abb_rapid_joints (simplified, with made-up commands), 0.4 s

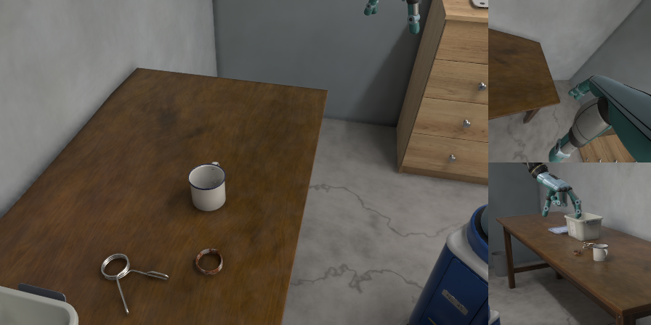R joints -16 -25 12 106 -12 51 21, 680 106 345, 0 0 -100, 100 0 0, 114, tips 18 -13 147, 28 124 148, 7 125 149, -12 48 80, -26 45 75. Camera 15 902 741, 65 -38 -66, -51 -86 -1
MoveAbsJ [-16.0,-24.9,12.2,106.1,-12.3,51.2,20.6], v10, fine, tool0;
g_MoveTo 114.2;
Set_thumb [17.9,-12.8,146.9];
Set_index [28.2,123.9,148.5];
Set_middle [7.2,124.6,149.1];
Set_ring [-12.0,47.6,79.7];
Set_little [-25.8,45.2,75.4];

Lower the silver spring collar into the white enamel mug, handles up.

MoveAbsJ [-20.4,-24.8,12.4,106.0,-14.0,51.4,23.3], v50, fine, tool0;
g_MoveTo 102.9;
Set_thumb [17.9,-4.1,148.0];
Set_index [28.1,112.4,149.3];
Set_middle [7.2,115.6,149.1];
Set_ring [-12.0,47.6,79.1];
Set_little [-25.1,46.1,71.1];
